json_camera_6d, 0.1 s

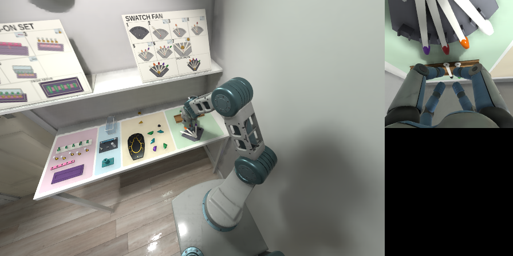R -28 -82 918, -11 5 99, -80 -60 -5, 32, tips 0 -26 157, 26 0 158, 0 25 158, -25 0 157. Base. Camera 726, 0 -64 -77
{"arm": {"position": [-0.028, -0.082, 0.918], "rotation": [-0.591, 0.800, -0.104, -0.800, -0.598, -0.054], "gripper": 0.032, "thumb": [0.000, -0.026, 0.157], "index": [0.026, 0.000, 0.158], "middle": [0.000, 0.025, 0.158], "ring": [-0.025, 0.000, 0.157]}, "base": [0.000, 0.000, 0.000]}

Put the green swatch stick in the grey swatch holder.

{"arm": {"position": [-0.054, -0.105, 0.945], "rotation": [-0.500, 0.850, -0.165, -0.848, -0.519, -0.108], "gripper": 0.033, "thumb": [0.000, -0.026, 0.157], "index": [0.026, 0.000, 0.157], "middle": [0.000, 0.026, 0.157], "ring": [-0.025, 0.000, 0.158]}, "base": [0.000, 0.000, 0.000]}
